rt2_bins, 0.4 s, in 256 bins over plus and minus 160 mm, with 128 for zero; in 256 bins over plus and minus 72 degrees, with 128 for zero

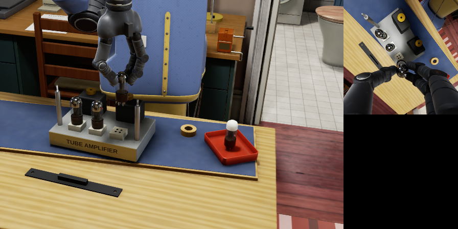R 663 -66 234, -1 1 -100, -59 81 2, 19, tips 0 -20 175, 15 22 177, -15 20 177. Camera 1725 33 725, -87 3 -49, 1 100 5

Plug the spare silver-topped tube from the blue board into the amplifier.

0 132 121 98 128 128 124 248 128 128 128 128 128 128 128 128 128
